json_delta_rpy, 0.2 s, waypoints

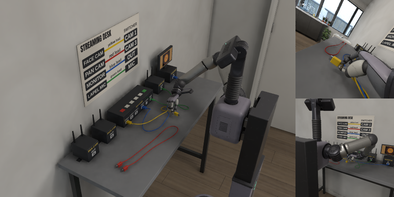R 406 -109 31, -29 43 -86, 22 90 38, 0, tips 18 41 101, 17 54 105, 4 34 54, -8 32 49. Base. Camera -236 1293 1164, 42 -71 -56, -86 -51 0

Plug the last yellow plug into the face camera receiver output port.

{"arm": {"position": {"x": 8.8, "y": 8.5, "z": 12.3}, "rotation": {"roll": -3.9, "pitch": 3.9, "yaw": -9.1}, "grip": 0.01, "thumb": {"thumb_x": 1.1, "thumb_y": 6.8, "thumb_z": -3.4}, "index": {"index_x": -0.1, "index_y": -8.0, "index_z": -2.5}, "middle": {"middle_x": 0.0, "middle_y": 0.0, "middle_z": -0.1}, "ring": {"ring_x": 0.0, "ring_y": 0.3, "ring_z": 0.0}}}
